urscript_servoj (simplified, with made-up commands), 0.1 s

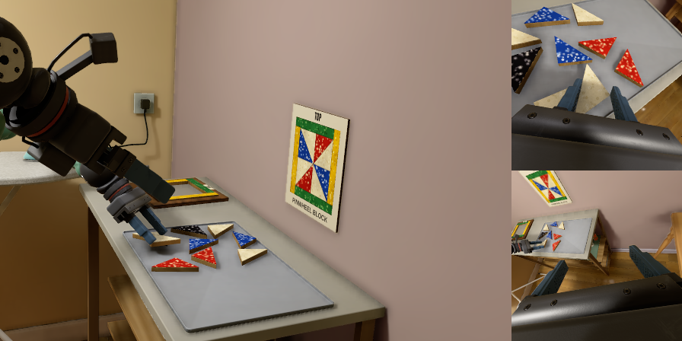R joints -6 76 65 124 -75 93 17, 466 -568 372, 74 32 -60, 31 -94 -12, 110. L joints 103 50 -103 131 -124 48 55, 680 45 48, 55 -50 -67, -67 -74 0, 52. Torso joints 467. Base. Camera 310 -1188 540, 44 87 -24, 90 -44 7
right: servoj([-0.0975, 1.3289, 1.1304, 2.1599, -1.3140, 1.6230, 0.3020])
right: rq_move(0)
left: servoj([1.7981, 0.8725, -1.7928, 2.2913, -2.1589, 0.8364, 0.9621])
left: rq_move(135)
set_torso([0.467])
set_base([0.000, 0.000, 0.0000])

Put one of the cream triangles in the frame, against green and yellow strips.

right: servoj([-0.0978, 1.3280, 1.1302, 2.1610, -1.3147, 1.6229, 0.3020])
left: servoj([1.8318, 0.9144, -1.7923, 2.2829, -2.1563, 0.8994, 1.0254])
left: rq_move(158)
set_base([0.000, 0.000, 0.0001])
